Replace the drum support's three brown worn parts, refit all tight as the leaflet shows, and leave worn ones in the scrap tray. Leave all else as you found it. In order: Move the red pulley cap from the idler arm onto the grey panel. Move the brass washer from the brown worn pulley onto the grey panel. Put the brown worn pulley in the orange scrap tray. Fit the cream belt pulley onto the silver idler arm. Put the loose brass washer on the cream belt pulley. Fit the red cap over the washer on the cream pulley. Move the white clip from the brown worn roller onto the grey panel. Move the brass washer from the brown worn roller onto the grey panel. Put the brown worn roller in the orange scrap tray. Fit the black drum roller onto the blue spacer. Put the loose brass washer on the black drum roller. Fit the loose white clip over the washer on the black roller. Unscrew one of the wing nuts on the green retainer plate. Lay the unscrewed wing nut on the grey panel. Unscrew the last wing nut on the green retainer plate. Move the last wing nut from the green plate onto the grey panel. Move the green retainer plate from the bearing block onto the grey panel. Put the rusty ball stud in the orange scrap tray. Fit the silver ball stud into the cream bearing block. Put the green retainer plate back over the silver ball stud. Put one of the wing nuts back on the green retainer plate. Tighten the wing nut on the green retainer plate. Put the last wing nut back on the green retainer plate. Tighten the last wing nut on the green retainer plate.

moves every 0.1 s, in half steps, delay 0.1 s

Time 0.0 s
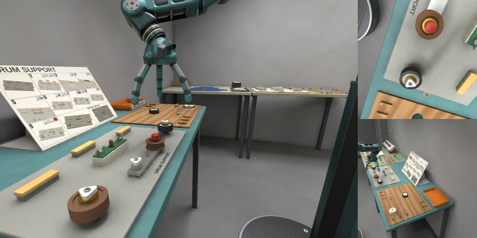C515 R487517378500600500406500535148t500416653i573542653m427542653e532439391

hold
E491503
E467512
E433524
E398537
E373546
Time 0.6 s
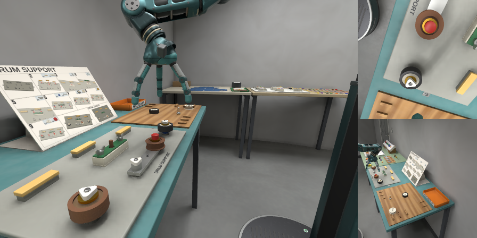C515 R487517378500600500406500535148t500416653i573542653m427542653e532439391

E363550
E368548
E390540
E424528
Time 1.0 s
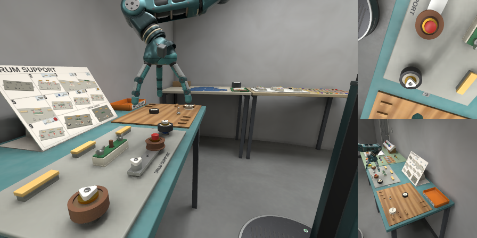C515 R487517378500600500406500535148t500416653i573542653m427542653e532439391

hold
hold
hold
hold
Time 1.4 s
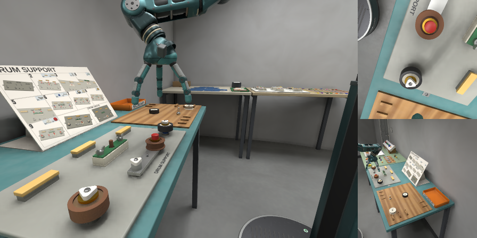C515 R487517378500600500406500535148t500416653i573542653m427542653e532439391

hold
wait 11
R495500495497494503500t500506500i495497500m505497500
R491502490494486508500t500512500i490494500m510494500
R485504483490478511500t500511500i490494500m510494500
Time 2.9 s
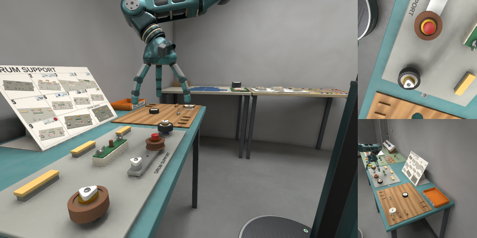C515 R486518377498600498405499531139t500422653i567539653m433539653e532439390

R482504478487472514500t500509500i491495500m509495500
R479506475486468516500t500506500i491495500m509495500
R476502473486468516500t500505500i491495500m509495500
R479502475486466516500t500505500i491495500m509495500
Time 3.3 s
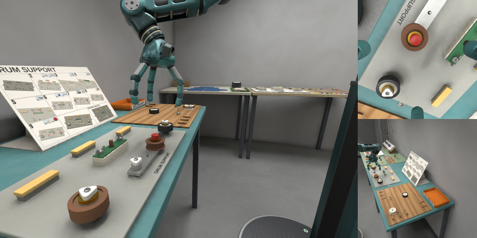C515 R481518371489598487401490511114t500432653i556532653m444532653e533441389

R483504474486466516500t500507500i491495500m509495500
R483502474486466518500t500508500i491495500m509495500
R485500473488464518500t500508500i490494500m510494500
R485498473488464518500t500508500i490494499m510494499
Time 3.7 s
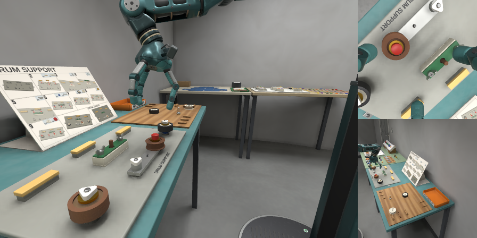C515 R477519366482595474403478487092t500441653i545526653m455526653e533440388

R487502473490464515500t500508499i490494494m510494494
R489502474490464515500t500508500i489494489m510494489
R489502476490464515500t500509499i489494485m511494485e509538494
R490498478490464515500t500512493i490494489m510494489e511534495
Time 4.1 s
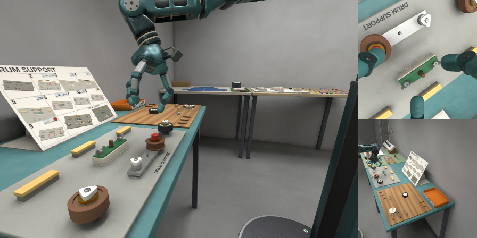C515 R475519360480590461413466465063t500452652i531518642m469518642e534445386

R494502479491464515500t500512489i491495494m510494494e509524494
R494500477492462517500t500511487i497498498m503498498
R496502478493462514500t500512491i496498500m504498500
R499502480493462514500t500509495
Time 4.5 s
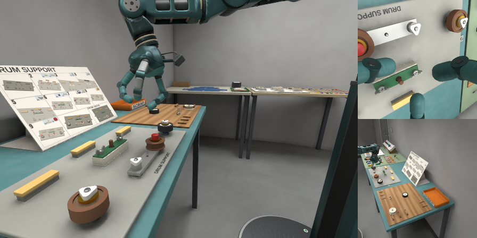C515 R474519355483586451429455446041t500467639i523514636m477513636e535449385

R499500482493464514500t500507498
R500502484496464516500t500502500
R500502484496462516500t500501500i489494494m511494494
R502502485498462515500t500502500i499500500m501500500
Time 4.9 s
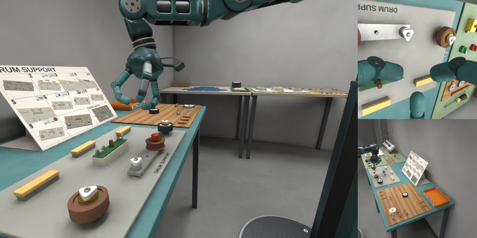C515 R474519351488582444451446431031t500473637i520511636m480511636e536452384

R503500487497464513500t500502499
R504504493500478508500
hold
hold
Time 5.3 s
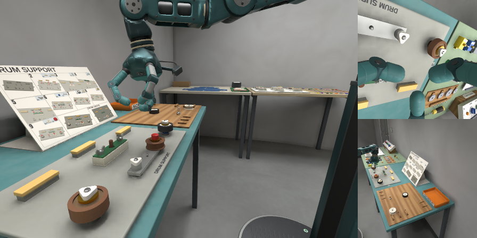C515 R475519349493581442467443425031t500475636i520512637m480512637e537455383

hold
R501502498499484504500
R505504495499468511500
R504504493500462515500
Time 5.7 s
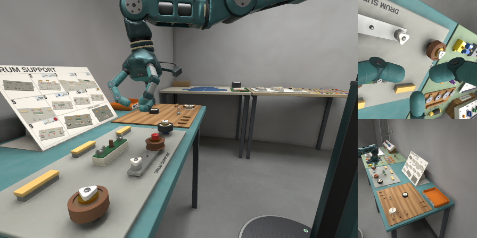C515 R475520349496581441477442422031t500475636i521512637m479512637e537455383

R507506494502462514500
R507506496502462514500
R508508500504462514500
R506506500504462515500
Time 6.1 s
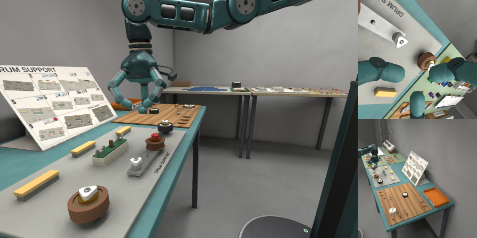C515 R477521348504581442505442419031t500475636i521512637m479512637e539460382

R507506502504462515500
R509508504506462515500
R508508506508462514500
R508508508508464514500
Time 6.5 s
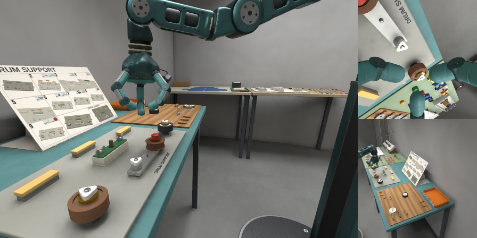C515 R479523349511585448533448422031t500475636i521512637m479512637e542466381

R507506511510464514500
R507508513510464514500
R506506513510464514500
R508508516512464513500
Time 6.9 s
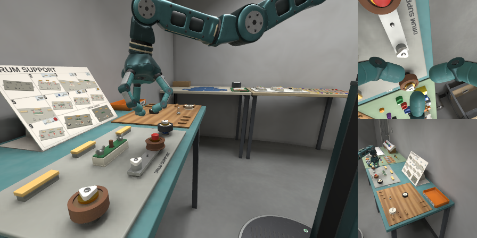C515 R480524352515589457557457430031t500475636i521512637m479512637e545471381

R507504517514464515500
R507504519514464515500
R505504519514466515500
R506502521517466516500
